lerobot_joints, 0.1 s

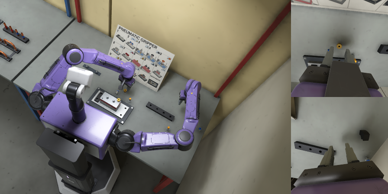R joints 122 69 54 88 70 103 -39, 513 -452 104, -1 1 -100, 36 -93 -2, 37. L joints 127 -9 48 84 -22 -67 70, 462 -70 68, 1 0 -100, -20 -98 0, 38. Torso joints 691. Base. Camera -320 -342 1547, 46 8 -88, 40 -91 13
{"right_j1.pos": 121.7, "right_j2.pos": 69.5, "right_j3.pos": 54.3, "right_j4.pos": 87.7, "right_j5.pos": 69.6, "right_j6.pos": 102.9, "right_j7.pos": -39.1, "right_grip.pos": 40, "left_j1.pos": 126.8, "left_j2.pos": -8.7, "left_j3.pos": 47.7, "left_j4.pos": 84.5, "left_j5.pos": -21.5, "left_j6.pos": -66.8, "left_j7.pos": 69.5, "left_grip.pos": 40, "t1.pos": 690.5, "forward.pos": 0.0, "left.pos": 0.0, "turn_left.pos": 0.0}

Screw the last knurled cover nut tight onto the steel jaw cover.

{"right_j1.pos": 116.5, "right_j2.pos": 63.7, "right_j3.pos": 53.4, "right_j4.pos": 68.6, "right_j5.pos": 74.8, "right_j6.pos": 99.3, "right_j7.pos": -60.0, "right_grip.pos": 40, "left_j1.pos": 126.9, "left_j2.pos": -8.7, "left_j3.pos": 47.8, "left_j4.pos": 84.5, "left_j5.pos": -21.5, "left_j6.pos": -66.8, "left_j7.pos": 69.5, "left_grip.pos": 40, "t1.pos": 690.5, "forward.pos": 0.1, "left.pos": 0.0, "turn_left.pos": 0.0}
